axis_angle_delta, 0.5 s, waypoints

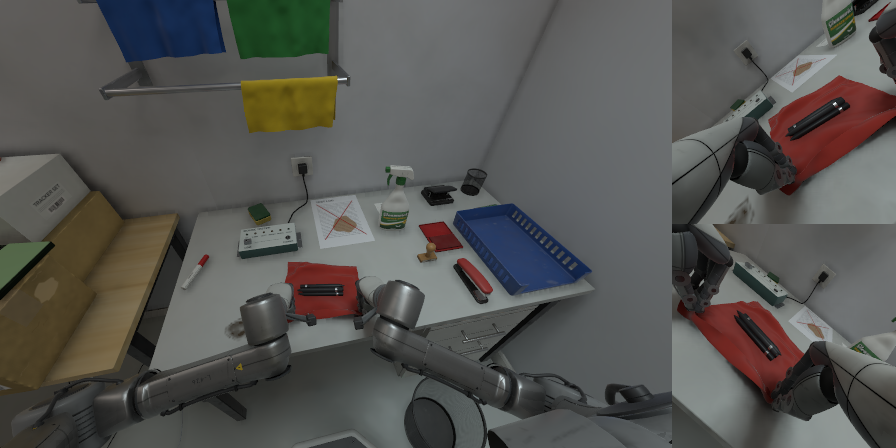R 456 -164 766, 0 0 -100, 99 11 -1, 0, tips 17 43 135, 25 53 135, 8 50 135, -11 52 132. L 481 45 768, 0 0 -100, -100 10 0, 0, tips 18 -48 134, 25 -54 136, 6 -50 135, -12 -52 132. Base. Head -11 43. Camera 135 -17 1412, 72 -15 -68, -20 -98 0

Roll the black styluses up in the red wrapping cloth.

right position: -1.5 -1.1 0.2; rotation: -0.19 -0.98 0.03 0.4; thumb: 0.4 3.3 -1.6; index: -0.5 -1.8 -0.8; middle: -0.2 -0.8 -0.5; ring: 0.0 0.0 0.0
left position: -2.6 -1.1 0.1; rotation: 0.09 0.95 -0.30 0.1; thumb: 0.3 -3.0 -1.5; index: -0.5 1.9 -0.9; middle: 0.0 0.7 -0.4; ring: 0.0 -0.1 0.0
base: 0.0 0.0 0.0
